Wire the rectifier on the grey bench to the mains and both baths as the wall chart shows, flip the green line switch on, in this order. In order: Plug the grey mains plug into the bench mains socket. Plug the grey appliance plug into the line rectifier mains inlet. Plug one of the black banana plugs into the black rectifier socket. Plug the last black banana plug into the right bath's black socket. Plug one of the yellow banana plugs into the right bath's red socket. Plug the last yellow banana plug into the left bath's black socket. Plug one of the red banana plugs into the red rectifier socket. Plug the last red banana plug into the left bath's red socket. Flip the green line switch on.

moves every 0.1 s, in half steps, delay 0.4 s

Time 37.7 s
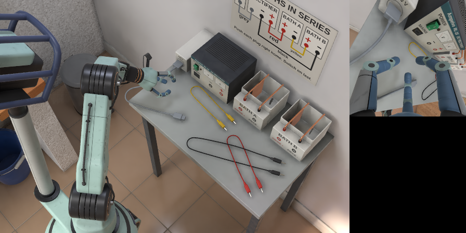C559 R473865506571568518553465423041t500472646i525514647m476515646e429759436

R499510449499536494500
R503518450497536493500
R506530458497532495500
R509534471498524498500
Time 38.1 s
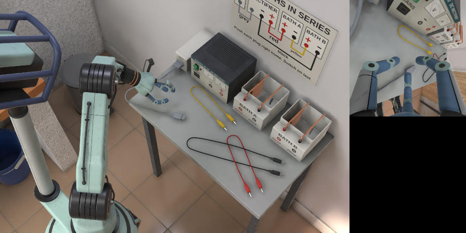C559 R472865495576565498529463412041t500472646i525514647m476515646e427761439

R509530483498512500500
R508522491498504500500
hold
hold
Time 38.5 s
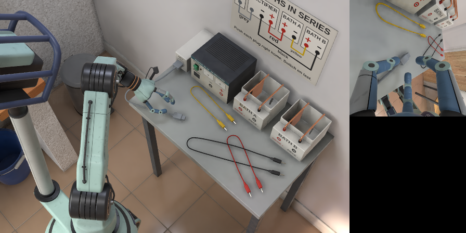C559 R472869484575563477504461408041t500472646i525514647m476515646e428765442

R500500500
hold
R506504499
R521514496500498500500
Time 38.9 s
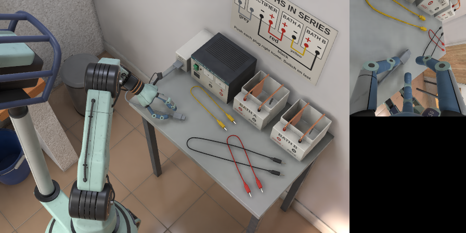C559 R474874482574562473499461408041t500472646i525514647m476515646e429769444

R532522494
R525526495502496500500
R515524495
R506516499
R502512500i498499499m501499499
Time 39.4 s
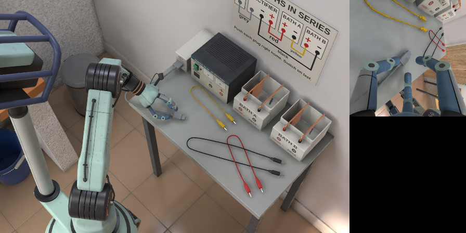C559 R476875481574562473499461408041t500472646i525514647m476515646e430770445

Rt500505498i492495497m507495497
R500506498t500509497i487492494m513492495
Rt500513495i482490492m517490492
R500502500i487493494m513492494
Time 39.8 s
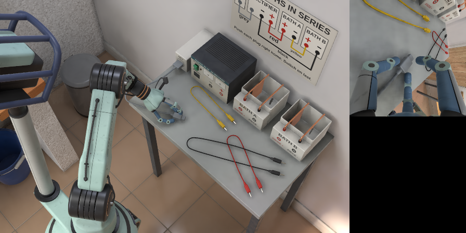C559 R480880481574562475501461408041t500472646i525514647m476515646e432772446

Rt500506499i497499500m505494498
Rt500503500i505503504m500494500
Rt500505499i503501502m502492498
Ri500500501m504491497
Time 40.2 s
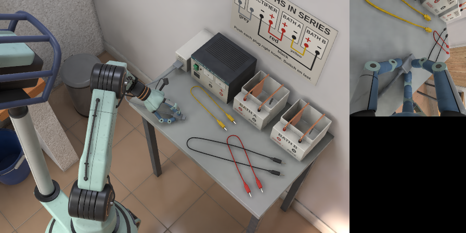C559 R480881480574562475501461408021t500478644i513507641m484511643e433773446

Rt500508497i496498498m507491496
Ri496498498m508490496
Rt500509497i497498498
hold
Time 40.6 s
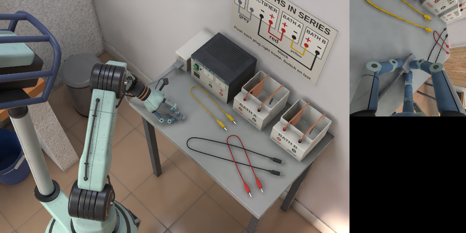C559 R480881480574562475501461408020t500479645i511507642m484512644e433773446

Ri499499500m508489495
hold
hold
R500488500
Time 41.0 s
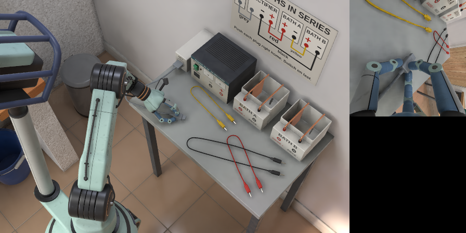C559 R480881481574562475501461408017t500479645i508505640m484511645e433773446

R502472500500498500500
R502458502500486502500
R501450504500472502500
R504452513502464502500
R507462520501464504500
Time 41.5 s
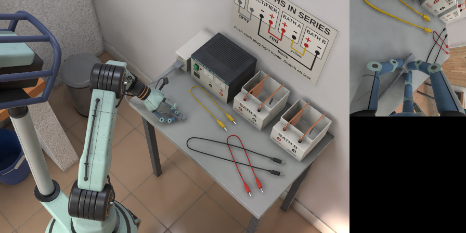C559 R480880481574562475501461408016t500479645i507504640m484511645e433772446

R509474528501464504500m507488495
R511482530501464504500
R512488533499462504500
R512494533499462504500t500511496i498499499m510487493
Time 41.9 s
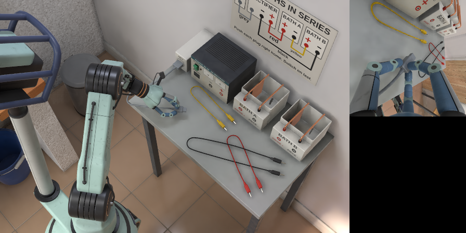C559 R481870483577563491521462410016t500479645i507504640m484511645e432762439

R510498532499462504500t500512495i497498498m511487492
R512500533501464504500t500514494i495497497m513486491
R512500533501464504500t500515493m514486490
R514500535499462504500m514486491
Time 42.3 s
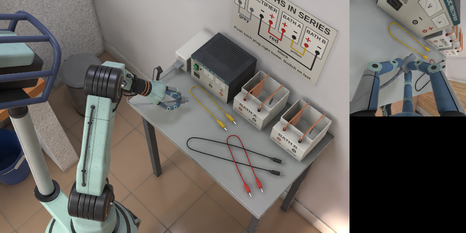C559 R483866490575565512546463419016t500479646i507504640m484510645e433756433

R514500535499462504500i498499499
R516502535499462504500
R519502538499462504500
R523506541499464504500
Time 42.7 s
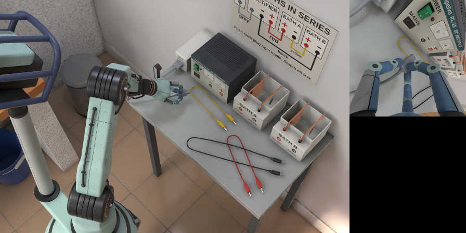C559 R485866498567567531567464435015t500478646i505503639m483509645e436754429

R525512541499464504500
R523518539499466504500
R521518528500478502500
R517514519i500499500m514485490
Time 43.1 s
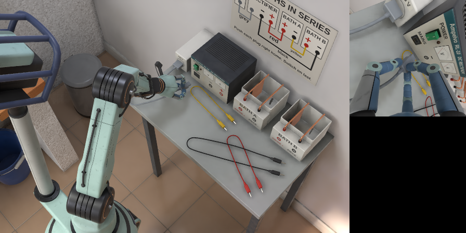C559 R488867507554569548583465457014t500479646i504503639m483510645e441754427

R508510510
hold
hold
R509498508501494504500
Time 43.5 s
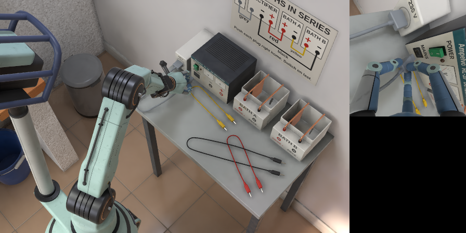C559 R492870514543570556590466474014t500479646i504503639m483510645e447758429

R518498511502490509500
R519500510501494506500
R513500508
R507498507
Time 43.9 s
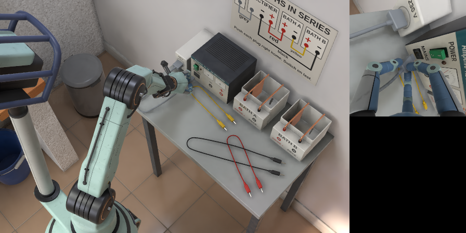C559 R493871515542570557591466474014t500479646i504503639m483510645e448759430

R504498503t500516492i501499501m514484490
R504496499
R507494497
R509492498
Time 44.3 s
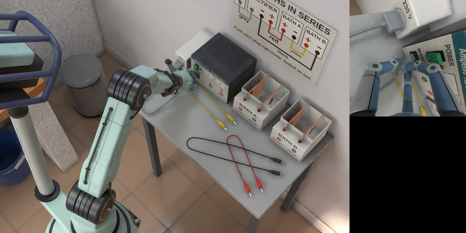C559 R496871517538571559593470478014t500479646i504503639m483510645e451760430

R507494497t500515493i495498496
R502500500505506495500
R497508504512514488500i497500498
R495514507518518481500i499501500
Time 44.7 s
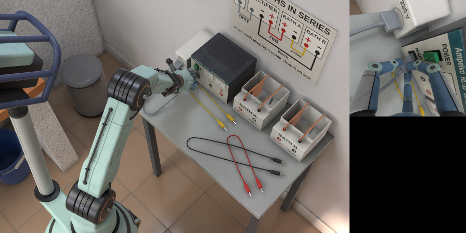C559 R497870517538571559593470478015t500479645i506502640m483510645e451760429

R494516511518520479500
R497512508512514488500
R501504504505506495500
Rt500516492i500500501m514483489
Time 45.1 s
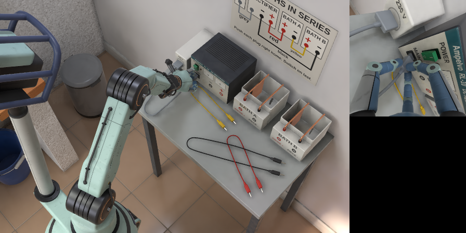C559 R497870517545565560589466470013t500479645i504502639m484510645e450761430

hold
R503502505t500519490i497497498m518481486
R507502507t500527484i487492490m527477477
R508502510502500498500t500528483i486491489m528477475
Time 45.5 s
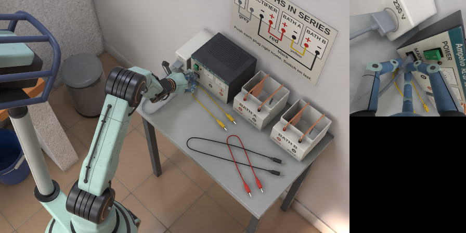C559 R497872518555557561584462460014t500479645i504503639m483510645e448764435

R510502512
R512500512
R514500515502500498500
R516502515
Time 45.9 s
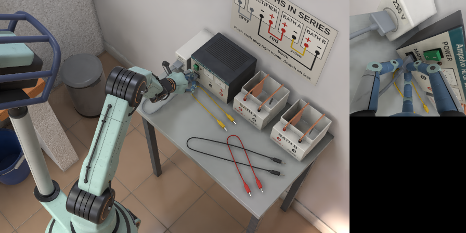C559 R497872519555557561583462460013t500480645i504503639m484510645e448765435

R519502518t500525486i484490486m531482477
R521502520
hold
R514504513i488492491m528480478
